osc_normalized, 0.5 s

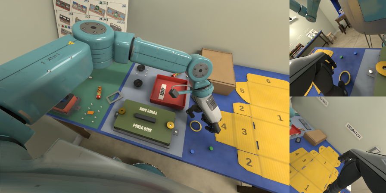R 314 -453 313, 0 0 -100, 100 0 0, 96, tips 15 -12 123, 21 106 124, 4 106 125. L 377 -121 34, -4 1 -100, 49 87 -1, 30, tips 16 -16 107, 16 -78 108, 6 -44 74. Base. Head 18 57. Camera 157 22 471, 52 17 -84, 31 -95 0

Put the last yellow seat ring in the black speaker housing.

[0.000, 0.000, 0.000, 0.000, 0.000, 0.000, -1.00, 0.000, 0.000, 0.000, 0.000, 0.000, 0.000, 0.000, 0.000, 0.000, 0.000, -0.005, -0.140, 0.000, 0.000, 0.000, 0.38, 0.000, 0.000, 0.000, 0.000, 0.000, 0.000, 0.000, 0.000, 0.000, 0.000, 0.000, 0.000, 0.000, 0.000]
